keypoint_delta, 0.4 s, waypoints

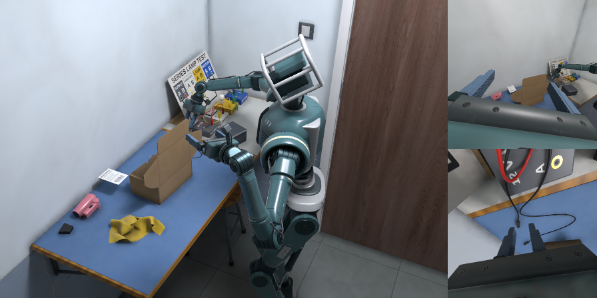R -190 1369 2157, -34 90 -28, 80 12 -59, 28. L -70 910 1360, -58 7 81, 79 25 55, 110. Base. Camera 1460, 0 58 82, 100 0 0

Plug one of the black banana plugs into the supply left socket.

R486556510463462464451451449 L500500500 B500500500
